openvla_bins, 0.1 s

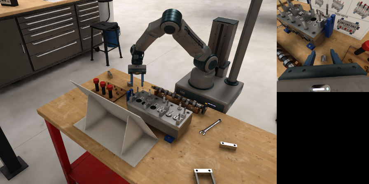R -7 -47 1249, 0 97 -24, -100 0 -2, 51. Base. Camera 783, 0 -81 -58

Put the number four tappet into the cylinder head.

128 135 133 128 130 130 118 128 128 128
